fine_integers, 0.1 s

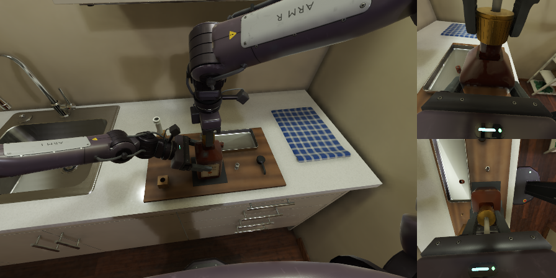R 479 -49 208, 0 0 -100, -100 -5 0, 38. L 479 -43 103, 0 -89 -45, -100 0 0, 88. Base. Camera 134 -8 610, 64 -8 -76, -12 -99 0
47873,-4881,20833,-22772,21591,29,3760,47913,-4277,10268,15447,-15463,9543,8778,0,0,0

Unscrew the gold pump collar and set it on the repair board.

47773,-5057,20774,-26921,16158,46,2777,47931,-4234,10286,15467,-15466,9537,7600,1,-20,2
